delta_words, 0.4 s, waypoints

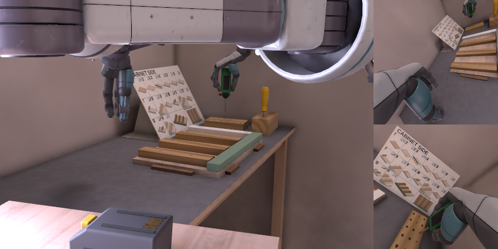R 172 231 1837, 0 100 6, -90 -2 44, 37, tips 11 29 152, 30 81 154, 8 91 155. L -170 194 1036, 0 100 0, 38 0 -93, 60, tips 21 -18 154, 29 -98 155, 6 -98 154. Base. Camera 1259, 0 21 98, 100 0 0

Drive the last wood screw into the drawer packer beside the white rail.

R right 1 down 8 near 1 tipaway 0 close 15t504533490i499480493m500485495 L right 0 close 1t501500500i500500500m500500500 B500500500
